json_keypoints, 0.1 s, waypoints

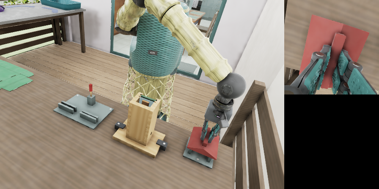R 745 314 913, 0 0 -100, -24 -97 0, 16. Camera 1294 88 1413, -82 -9 -56, -19 97 12
{"arm": {"points": [745.5, 314.2, 1033.4, 749.2, 331.0, 913.3, 740.7, 296.6, 913.5]}}

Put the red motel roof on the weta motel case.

{"arm": {"points": [745.9, 292.3, 1096.9, 748.7, 301.4, 976.8, 743.8, 282.0, 976.9]}}
